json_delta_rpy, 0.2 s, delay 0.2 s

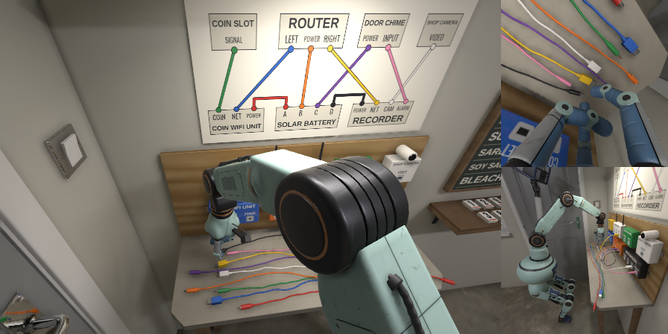R 506 225 843, -2 6 -100, -18 98 6, 29, tips 0 28 102, 16 9 146, -17 10 146. Base. Head -8 34. Camera 69 198 1428, 82 -11 -56, -13 -99 0

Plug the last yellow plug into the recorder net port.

{"arm": {"position": {"x": 0.1, "y": -2.3, "z": -3.9}, "rotation": {"roll": 0.0, "pitch": 0.0, "yaw": 0.5}}}
